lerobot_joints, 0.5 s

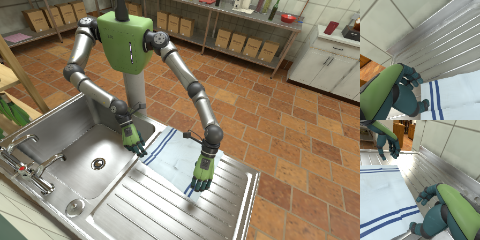R joints 74 -13 -88 58 49 -41 64, 572 313 343, -6 41 -91, 89 43 13, 48, tips 15 16 124, 23 78 125, 6 79 125, -10 40 66, -21 39 60. L joints 52 50 -21 51 62 -64 -22, 659 585 351, 4 -1 -100, -100 4 -4, 38, tips 15 -21 124, 21 -75 125, 4 -75 125, -12 -73 122, -28 -75 109. Camera 980 527 1041, -68 -10 -73, -24 97 10
{"right_j1.pos": 73.5, "right_j2.pos": -12.8, "right_j3.pos": -88.0, "right_j4.pos": 58.1, "right_j5.pos": 48.7, "right_j6.pos": -41.4, "right_j7.pos": 64.0, "right_grip.pos": 50, "right_thumb_x.pos": 15.1, "right_thumb_y.pos": 15.7, "right_thumb_z.pos": 124.3, "right_index_x.pos": 23.5, "right_index_y.pos": 78.2, "right_index_z.pos": 125.4, "right_middle_x.pos": 6.0, "right_middle_y.pos": 78.6, "right_middle_z.pos": 125.2, "right_ring_x.pos": -9.7, "right_ring_y.pos": 40.1, "right_ring_z.pos": 66.2, "right_little_x.pos": -21.5, "right_little_y.pos": 39.1, "right_little_z.pos": 59.7, "left_j1.pos": 51.5, "left_j2.pos": 50.1, "left_j3.pos": -21.1, "left_j4.pos": 50.8, "left_j5.pos": 62.2, "left_j6.pos": -63.6, "left_j7.pos": -22.3, "left_grip.pos": 40, "left_thumb_x.pos": 15.0, "left_thumb_y.pos": -21.4, "left_thumb_z.pos": 124.0, "left_index_x.pos": 21.0, "left_index_y.pos": -74.6, "left_index_z.pos": 124.9, "left_middle_x.pos": 4.1, "left_middle_y.pos": -75.0, "left_middle_z.pos": 124.9, "left_ring_x.pos": -12.4, "left_ring_y.pos": -73.3, "left_ring_z.pos": 121.7, "left_little_x.pos": -27.5, "left_little_y.pos": -75.0, "left_little_z.pos": 109.4}

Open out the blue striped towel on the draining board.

{"right_j1.pos": 70.0, "right_j2.pos": -16.4, "right_j3.pos": -88.4, "right_j4.pos": 49.5, "right_j5.pos": 50.3, "right_j6.pos": -34.5, "right_j7.pos": 58.2, "right_grip.pos": 50, "right_thumb_x.pos": 15.3, "right_thumb_y.pos": 15.8, "right_thumb_z.pos": 124.3, "right_index_x.pos": 23.5, "right_index_y.pos": 78.3, "right_index_z.pos": 125.4, "right_middle_x.pos": 6.0, "right_middle_y.pos": 78.1, "right_middle_z.pos": 125.3, "right_ring_x.pos": -9.8, "right_ring_y.pos": 40.5, "right_ring_z.pos": 66.3, "right_little_x.pos": -20.5, "right_little_y.pos": 39.2, "right_little_z.pos": 59.7, "left_j1.pos": 57.3, "left_j2.pos": 44.6, "left_j3.pos": -22.7, "left_j4.pos": 36.8, "left_j5.pos": 60.4, "left_j6.pos": -59.6, "left_j7.pos": -28.9, "left_grip.pos": 28, "left_thumb_x.pos": 15.4, "left_thumb_y.pos": -30.0, "left_thumb_z.pos": 122.5, "left_index_x.pos": 21.0, "left_index_y.pos": -69.6, "left_index_z.pos": 124.7, "left_middle_x.pos": 4.2, "left_middle_y.pos": -69.3, "left_middle_z.pos": 124.3, "left_ring_x.pos": -12.4, "left_ring_y.pos": -72.6, "left_ring_z.pos": 121.7, "left_little_x.pos": -27.5, "left_little_y.pos": -75.3, "left_little_z.pos": 109.5}
